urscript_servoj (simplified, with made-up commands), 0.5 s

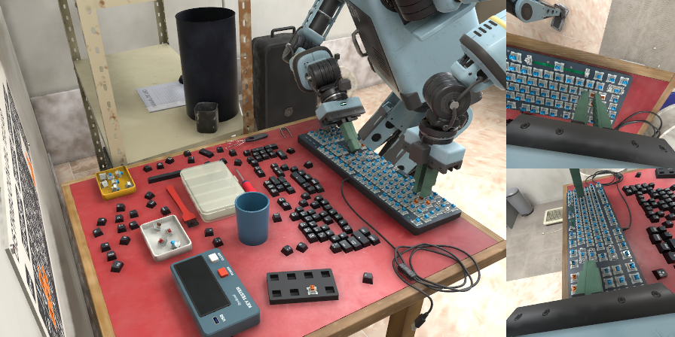R joints 62 -15 -86 88 49 -56 157, 191 313 784, -25 71 -66, 92 38 6, 0. L joints 84 131 -109 135 72 -42 30, 109 526 797, 4 1 -100, -37 93 0, 10. Torso joints 400. Base. Camera 514 1258 1346, -6 -84 -54, -100 9 -2
right: servoj([1.0846, -0.2542, -1.4938, 1.5433, 0.8520, -0.9782, 2.7482])
right: rq_move(255)
left: servoj([1.4649, 2.2925, -1.8938, 2.3484, 1.2526, -0.7284, 0.5158])
left: rq_move(233)
set_torso([0.400])
set_base([0.000, 0.000, 0.0000])

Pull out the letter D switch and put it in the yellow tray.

right: servoj([1.0799, -0.2612, -1.5134, 1.4951, 0.8442, -0.9896, 2.7438])
left: servoj([1.4717, 2.2744, -1.8932, 2.3802, 1.2080, -0.7457, 0.5809])
left: rq_move(232)
set_base([0.000, 0.000, -0.0001])
